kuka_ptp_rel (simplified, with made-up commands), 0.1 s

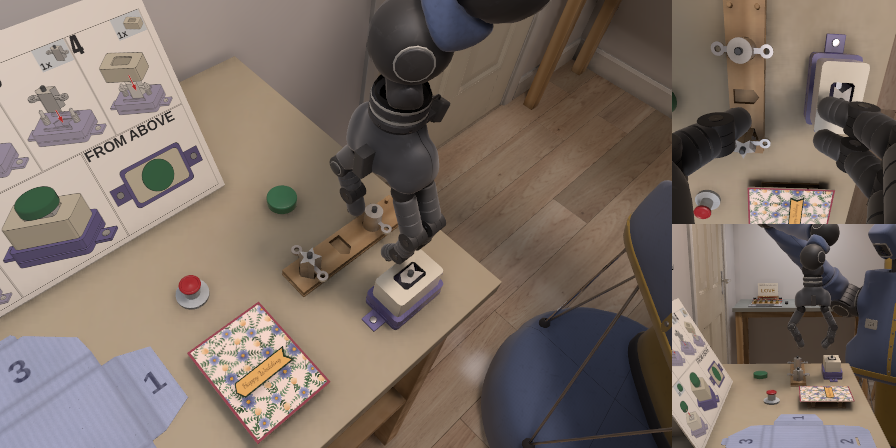R joints 136 17 -113 106 -68 40 47, 661 33 114, -1 1 -100, -66 75 1, 54, tips 0 -39 176, 15 37 178, -15 37 178. Torso joints 375. Base. Camera 745 438 665, -5 -59 -81, -100 0 6

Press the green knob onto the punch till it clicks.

PTP_REL {A1 -0.13, A2 0.53, A3 -1.74, A4 -1.97, A5 -0.45, A6 0.15, A7 -3.27}
GRIP(53.7)
